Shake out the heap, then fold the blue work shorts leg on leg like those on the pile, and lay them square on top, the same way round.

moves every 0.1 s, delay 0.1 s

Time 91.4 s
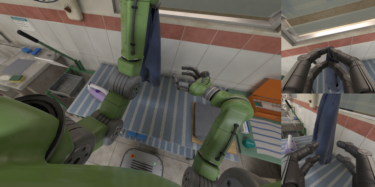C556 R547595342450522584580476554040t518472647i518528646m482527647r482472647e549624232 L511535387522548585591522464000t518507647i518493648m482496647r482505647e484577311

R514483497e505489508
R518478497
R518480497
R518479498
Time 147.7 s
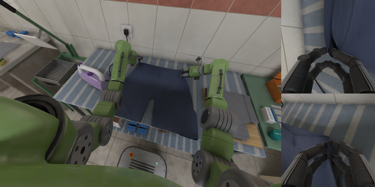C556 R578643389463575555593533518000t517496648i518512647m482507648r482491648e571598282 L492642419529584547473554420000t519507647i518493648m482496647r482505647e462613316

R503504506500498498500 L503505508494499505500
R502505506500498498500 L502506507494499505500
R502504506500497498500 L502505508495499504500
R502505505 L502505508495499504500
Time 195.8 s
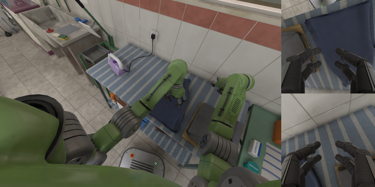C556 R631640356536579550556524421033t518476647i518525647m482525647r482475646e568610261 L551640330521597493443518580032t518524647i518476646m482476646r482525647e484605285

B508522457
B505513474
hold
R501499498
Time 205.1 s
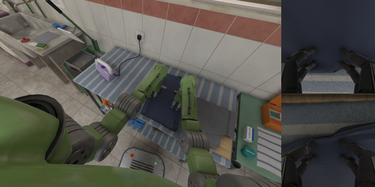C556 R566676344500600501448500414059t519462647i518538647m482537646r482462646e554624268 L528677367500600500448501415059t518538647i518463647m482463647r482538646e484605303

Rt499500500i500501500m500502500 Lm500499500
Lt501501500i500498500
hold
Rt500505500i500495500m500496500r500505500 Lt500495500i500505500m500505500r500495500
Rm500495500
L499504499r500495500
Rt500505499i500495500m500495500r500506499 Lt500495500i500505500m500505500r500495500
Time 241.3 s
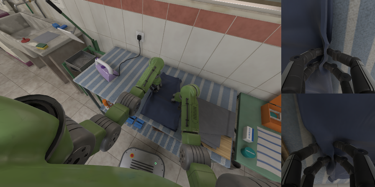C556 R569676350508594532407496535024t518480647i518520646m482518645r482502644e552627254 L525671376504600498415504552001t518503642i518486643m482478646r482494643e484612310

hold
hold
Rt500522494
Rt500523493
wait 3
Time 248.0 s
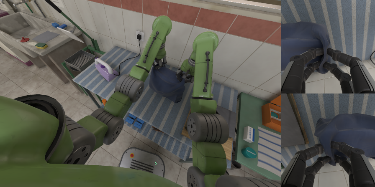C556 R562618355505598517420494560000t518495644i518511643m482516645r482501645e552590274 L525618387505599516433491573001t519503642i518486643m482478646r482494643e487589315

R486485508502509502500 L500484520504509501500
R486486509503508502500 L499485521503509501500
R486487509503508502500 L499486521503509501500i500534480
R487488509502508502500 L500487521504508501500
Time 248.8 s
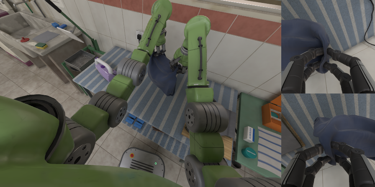C556 R551607363505598521437486577000t518495644i518511643m482516645r482501645e548581280 L526607406506597523452483586001t519503643i518486643m482478646r482494643e489577327

R488491507502506502500 L500489517503506501500
R491493504501504501500 L500492512503504500500
R495495501 L500495505502502500500
R499497499500501500500 L499497500501501500500
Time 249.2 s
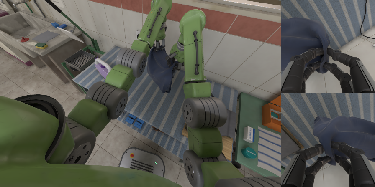C556 R547604366504597523444484581000t518495644i518511643m482516645r482501645e546578282 L526604413507597525459480589001t519503643i518486643m482478646r482494643e490569331

Re501505504
hold
hold
hold
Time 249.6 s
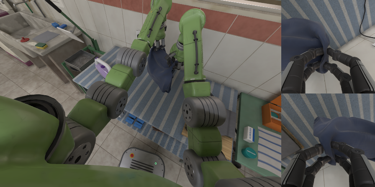C556 R547604367505597523444484581000t518495644i518511643m482516645r482501645e546578283 L526604413507597525460480589001t519503643i518486643m482478646r482494643e490568331

hold
L499499497
L499499496
hold
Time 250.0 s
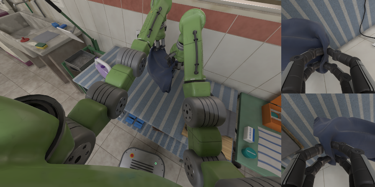C556 R547604367505597523444484581000t518495644i518511643m482516645r482501645e546578283 L526604413507596525460479589001t519503643i518486643m482478646r482494643e490568331

hold
hold
hold
hold
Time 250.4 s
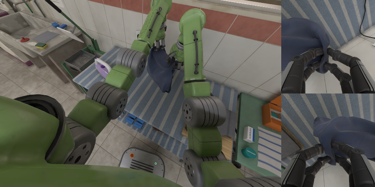C556 R547604367505597523444484581000t518495644i518511643m482516645r482501645e546578283 L526604413507596525460479589001t519503643i518486643m482478646r482494643e490569331

hold
L499498497
hold
hold
hold
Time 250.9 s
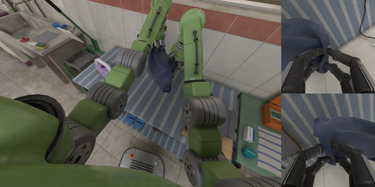C556 R547604367505597523444484581000t518495644i518511643m482516645r482501645e546578283 L526604413507597525460480589001t519503643i518486643m482478646r482494643e490569331

hold
hold
hold
hold
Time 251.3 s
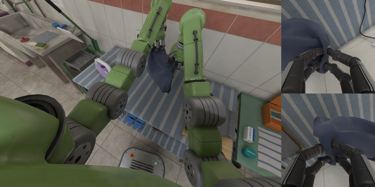C556 R547604367505597523444484581000t518495644i518511643m482516645r482501645e546578283 L526604413507597525460480589001t519503643i518486643m482478646r482494643e490569331

hold
hold
hold
hold
hold
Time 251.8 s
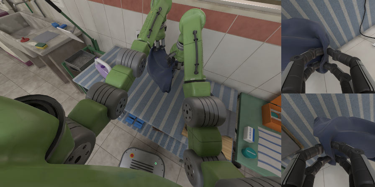C556 R547604367505597523444484581000t518495644i518511643m482516645r482501645e546578283 L526604413507597525460480589001t519503643i518486643m482478646r482494643e490569331

hold
B500500496
B500501488
R500499498 B500502478
B501503468
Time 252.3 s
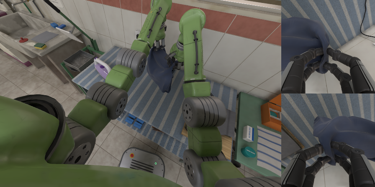C556 R547604367505597523444484581000t518495644i518511643m482516645r482501645e546578283 L526604413507597525460480589001t519503643i518486643m482478646r482494643e490569331

B501503458
B501504448
B501504440
B501505433
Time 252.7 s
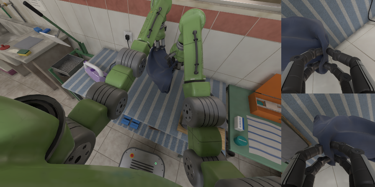C556 R547604367505597523444484581000t517495644i518511643m482516645r482501644e547578283 L526604413507597525460480589001t519503643i518486643m482478646r482494643e490569331

B501505427
B501506421
B502506418
B502506416
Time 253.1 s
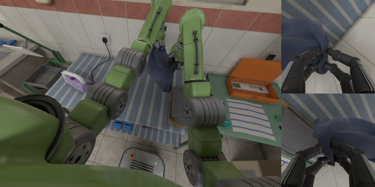C556 R547604367505597523444484581000t517495644i518511643m482516645r482502644e546578283 L526604413507597525460480589001t519503643i518486644m482478646r482494643e490569331

B502506415
B501507415
B501507416
B502506419
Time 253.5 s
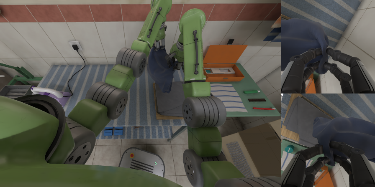C556 R547604367505597523444484581000t517495644i518511643m482516645r482502644e546578283 L526604413507597525460480589001t519503643i518486644m482478646r482494643e490569331

B502505424
B501505428
B501505435
B501505443
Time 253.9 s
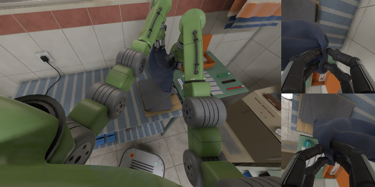C556 R547604367504597523444484581000t517495644i518511643m482516645r482502644e546578283 L526604413507597525460480589001t519502643i518486644m482479646r482494642e490569331

B501504452
L498499498 B501503461
Rr500535471 B501502471
B500501481
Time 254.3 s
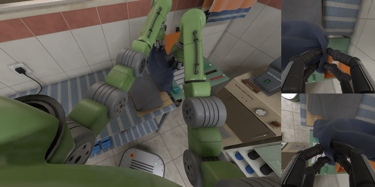C556 R547604367504597523444484581000t517495644i518511643m482516645r482502644e546578283 L526604413507597525460479589001t519502643i518486644m482479646r482494642e490569331

hold
hold
hold
hold
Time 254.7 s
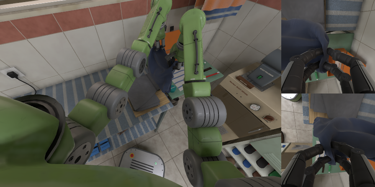C556 R547604367504597523444484581000t517495644i518511643m482516645r482502644e546578283 L526604413507597525460479589001t519502643i518486644m482479646r482494642e489569331

hold
hold
hold
R500499498
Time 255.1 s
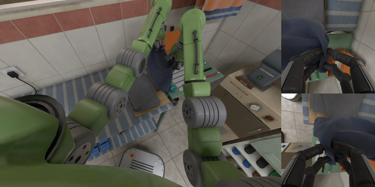C556 R547604367505597523444484581000t517495644i518511643m482516645r482502644e546578283 L526604413507596525460479589001t519502643i518486644m482479646r482494642e490569331

hold
hold
R500503498 L499503498
R499509498 L498508498
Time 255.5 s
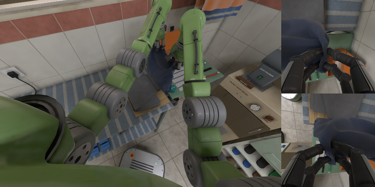C556 R547604367505597523444484581000t517495644i518511643m482516645r482502644e546578283 L526604413507596525460479589001t519502643i518486644m482479646r482494642e490569331

R499515497 L497515497
R498519496 L496518497
R496521496 L495521497
R494521495 L493520496
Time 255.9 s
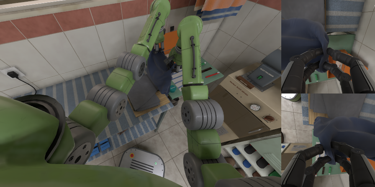C556 R547610366505597523444484581000t517495644i518511643m482516645r482502644e546582282 L525610413507597525460480589001t519502643i518486644m482479646r482494642e489574330

R491519494 L490518494499500499500
R488517492499500501500 L487517493
R485515491 L485515492499500499500
R484514491 L484514491499500500500
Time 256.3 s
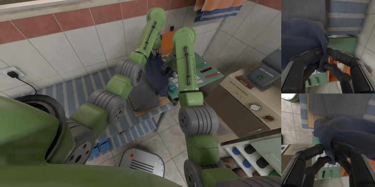C556 R543618365504597522444484581000t517495644i518511643m482516645r482502644e545587279 L522618412508597524459481589001t519502643i518486644m482479646r482494642e486582329

R484513491500500501500 L483512491498500500500
R484512491 L483512491498500500500
R484512491499499501500 L483512491498500499500
R483512490499499501500 L482511491498500499500
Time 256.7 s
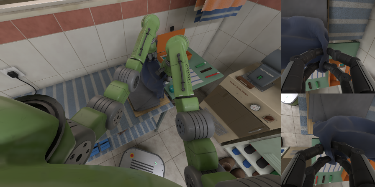C556 R537624362503598522445483582000t517495644i518511643m482516645r482502644e543591276 L515624409508597522459483590001t519502643i518486644m482479646r482494642e483589327

R483511490 L481510491498500499500
R482510490499500501500 L482510490498501500500
R482509490 L481509490498500500500r500468473
R482509490500500502500 L481509490498500500500
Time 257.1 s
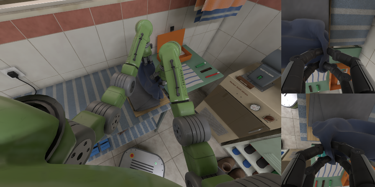C556 R530629359502598521444484581000t517495644i518511643m482516645r482502644e541594273 L508629405509598520459486590001t519502643i518486644m482479646r482494642e478596325

R482509490 L481508490498500499500
R482508490499500501500 L481508490
R481509489 L482508490499500500500
R482508490 L482509491498500500500
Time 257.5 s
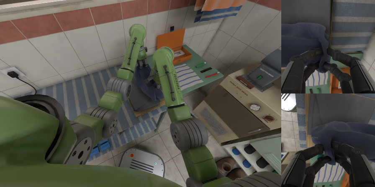C556 R522633355500598520444483581000t517495644i518511643m482516645r482502644e538596271 L500632402510598518459488590001t519502643i518486644m482478646r482494642e473600322

R486507491500499501500 L485506492
R490504493 L489504494
R494501496 L495501496
hold
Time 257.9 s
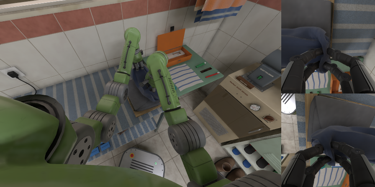C556 R516636352500598520444483581000t517495644i518511643m482516645r482502644e537598269 L494636399510598516459490590001t519502643i518486644m482478646r482494642e470604320

R501499498
hold
hold
hold
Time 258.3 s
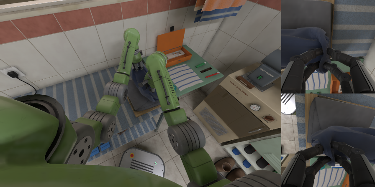C556 R515636352499598520444483581000t517495644i518511643m482516645r482502644e537598268 L494636399510598516459490590001t519502643i518486644m482478646r482494642e470604320

hold
R497502497 L497501497
R494505496 L493505496499500500500
R490509494499500501500 L489509494498500499500
R487511492 L487511493498501499500
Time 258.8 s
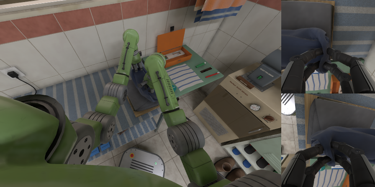C556 R513638351499598520444483581000t517495644i518511643m482516645r482502644e536598268 L492638398510598515459491591001t519502643i518486644m482478646r482494642e469605319

R485513491499500501500 L485512492498501499500
R485513491500500501500 L485512492498500500500
R486514492499500502500 L485513492498500500500
R487514492 L486514492498500499500
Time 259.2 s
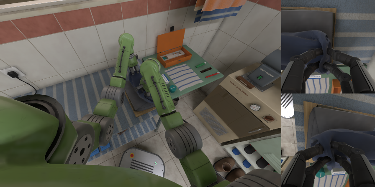C556 R507644349498598519444483581000t517495644i518511643m482516645r482502644e535600266 L486643396511599512459494591001t519502643i518486644m482478646r482494642e466608317

R487514492499500502500 L487514493497500499500
R487515492 L487515493497500499500
R488515493 L487515493
R488515493500499502500 L488515493498500500500
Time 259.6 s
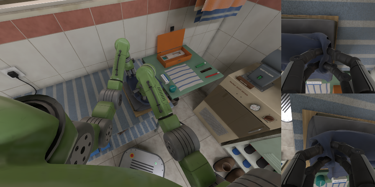C556 R502650346496598517445483582000t517495644i518511643m482516645r482502644e534603265 L480650393513599508459498591001t519502643i518486644m482478646r482494642e462611316

R488516493499499502500 L488515494498500500500
R490516493 L490515494498500500500
R493513495499500501500 L492513495498500499500
R495510496 L495510496
